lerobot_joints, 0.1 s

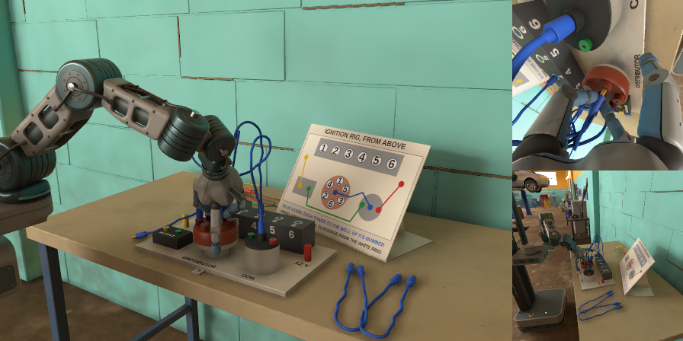R joints -2 70 44 81 -62 52 -144, 561 -263 117, 42 40 -81, -62 78 5, 9, tips 0 -13 156, 98 0 155, 0 15 157, -98 0 155. Torso joints 575. Base. Camera -203 -1076 529, 71 65 -27, 67 -74 -2
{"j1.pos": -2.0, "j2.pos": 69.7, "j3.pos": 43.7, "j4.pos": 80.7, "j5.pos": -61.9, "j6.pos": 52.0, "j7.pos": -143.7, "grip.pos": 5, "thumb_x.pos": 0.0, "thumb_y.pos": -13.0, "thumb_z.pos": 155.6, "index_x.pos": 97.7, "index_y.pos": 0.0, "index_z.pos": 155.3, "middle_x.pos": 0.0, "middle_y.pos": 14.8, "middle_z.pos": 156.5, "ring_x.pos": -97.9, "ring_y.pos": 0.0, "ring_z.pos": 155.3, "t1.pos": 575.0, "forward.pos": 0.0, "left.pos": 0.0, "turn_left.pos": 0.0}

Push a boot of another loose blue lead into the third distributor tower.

{"j1.pos": -2.0, "j2.pos": 69.8, "j3.pos": 44.1, "j4.pos": 80.6, "j5.pos": -61.2, "j6.pos": 52.3, "j7.pos": -144.0, "grip.pos": 0, "thumb_x.pos": 0.0, "thumb_y.pos": 4.1, "thumb_z.pos": 145.6, "index_x.pos": 97.7, "index_y.pos": 0.0, "index_z.pos": 155.2, "middle_x.pos": 0.0, "middle_y.pos": -12.9, "middle_z.pos": 138.4, "ring_x.pos": -97.6, "ring_y.pos": 0.0, "ring_z.pos": 155.4, "t1.pos": 574.6, "forward.pos": 0.0, "left.pos": 0.0, "turn_left.pos": 0.0}
